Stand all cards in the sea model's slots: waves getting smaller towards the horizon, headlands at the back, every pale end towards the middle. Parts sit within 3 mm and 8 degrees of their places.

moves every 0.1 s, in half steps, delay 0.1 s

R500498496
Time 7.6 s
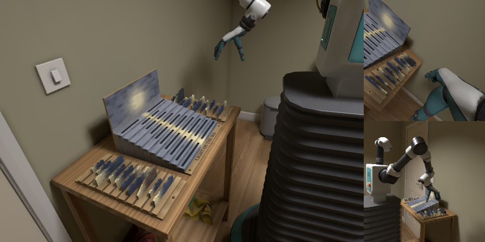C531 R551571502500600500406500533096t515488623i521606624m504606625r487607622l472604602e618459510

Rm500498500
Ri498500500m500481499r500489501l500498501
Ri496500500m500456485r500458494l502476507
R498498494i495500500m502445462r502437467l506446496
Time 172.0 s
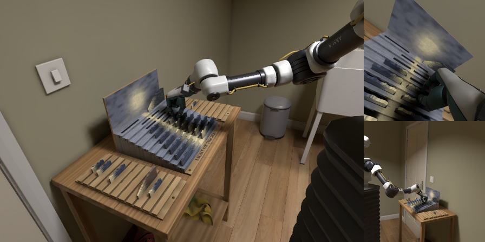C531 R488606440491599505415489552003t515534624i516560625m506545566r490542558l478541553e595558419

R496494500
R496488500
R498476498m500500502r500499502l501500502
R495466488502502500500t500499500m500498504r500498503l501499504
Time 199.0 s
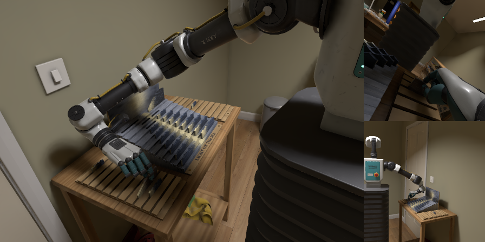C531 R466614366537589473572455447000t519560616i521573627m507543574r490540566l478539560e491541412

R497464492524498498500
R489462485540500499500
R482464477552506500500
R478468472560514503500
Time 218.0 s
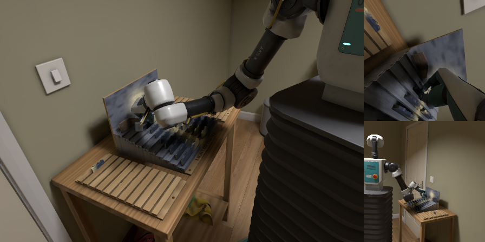C531 R465603423516586549413489548000t515539625i516554626m507544565r490542557l478541553e546579427

R502498498487502507500
R504500506479500512500
R505502508475498512500
R504500506479500510500
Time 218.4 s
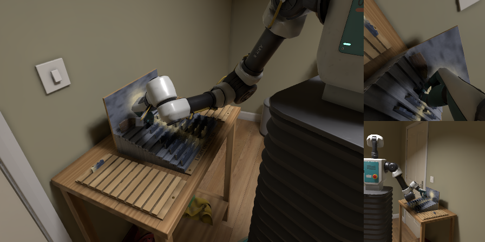C531 R465603424511592538414489549000t515539625i516554626m507544565r490542557l478541553e547575436

hold
hold
hold
hold
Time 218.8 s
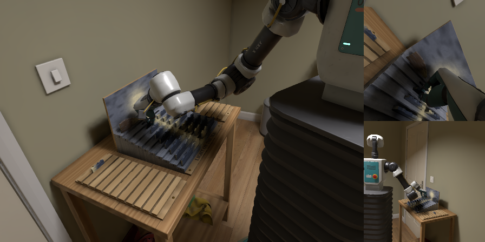C531 R465604424509594533414490550000t515539625i516554626m507544565r490542557l478541553e548572440

Rt502507498i501493498
Rt500502499i500498499
Rt500499500i500501500
Rt500497500i500503500
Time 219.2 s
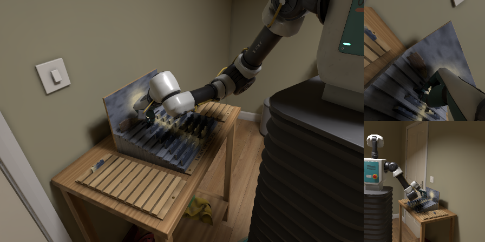C531 R465603424509594534414490550000t515538625i516554626m507544565r490542557l478541553e547572440

Rt500496500i499505500
Rt500494499i499509499m500499503r500498503l501498502
Ri499509499m500498504r500498504l500498503
Rt500498500i499509500m500499507r500498504l500499502
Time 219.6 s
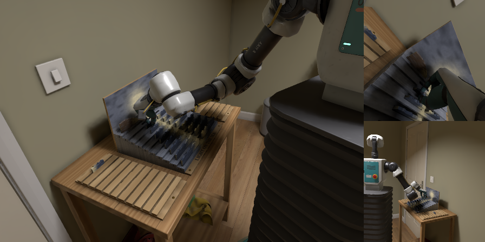C531 R465603424509594534414490550003t515532624i516558624m507543567r490541560l478540554e547572440

Ri499508501r500498503l500500502
R500496498i499508502m500501504r500499503
R498494498t500501500l501500502
R498482498m500501502r500500502
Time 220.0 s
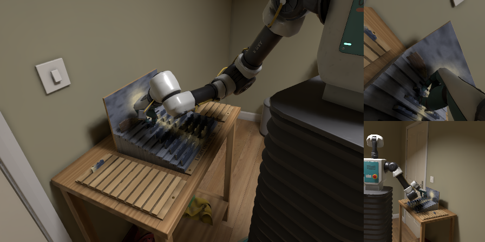C531 R465603424509594534414490550005t515532625i516561624m507543573r490539563l478540556e547572441

R496470494500500502500i498506502l500500502
R488466477501502508500i499499501r500501502l500500502
R478474454499504512500i500496500
R460484423493502515500i501495500
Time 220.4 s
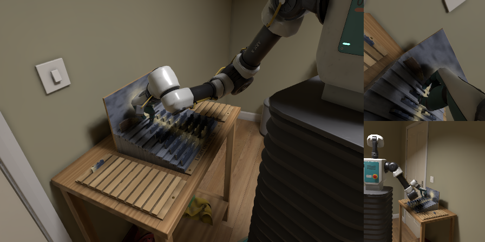C531 R463598420506594533415487551007t515532625i515564626m507544574r490540566l478540559e545575435

R440492407489498517500i500497499
R428502404487496513500
R425512414489494509500l501499501
R419520422489494507500
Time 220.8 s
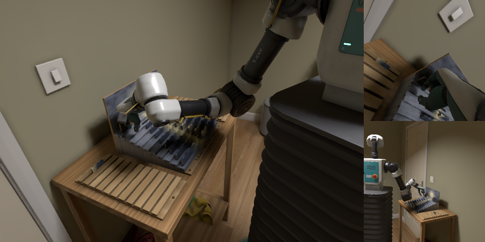C531 R451598404498596527416484551005t515532625i515561625m507544574r490540566l478540559e542581417

R416528425490494505500
R412532427490496501500
R414536431492496499500
R425538442496498496500
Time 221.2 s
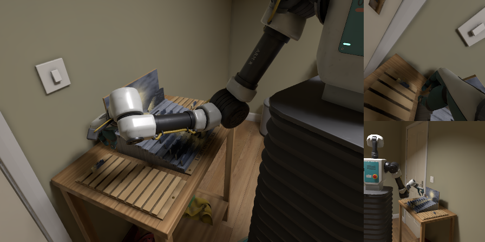C531 R432605388496598520414486549005t515532625i515561625m507544574r490540566l479539560e529578394

R440542455498500494500
R464542473500502494500
R483538487502504496500
R496534498
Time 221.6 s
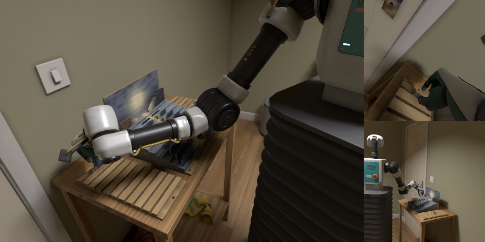C531 R423614381500598520414490550005t515532625i515561625m507544574r490540566l479539560e521573385

R500526500
R504516502
hold
hold
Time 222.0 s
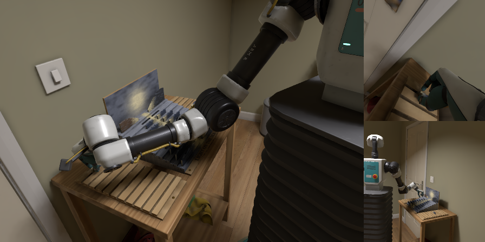C531 R423617381500598520414490550005t515533625i515561625m507544574r490540566l479539560e521573384

Rt500506500i500496500
hold
Ri501496500
Rt501506500i501495500
